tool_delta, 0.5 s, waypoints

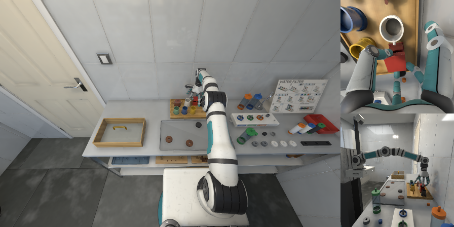R 235 719 782, 0 100 0, 89 0 46, 46, tips 0 -30 146, 89 -29 145, 17 25 146, -21 27 147, -95 -31 143. Base. Camera 820, 0 77 64, 100 0 0

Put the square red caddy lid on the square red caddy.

R502500505500500500485t499513494i500500500m492495497r512485492l500500500 B500500500
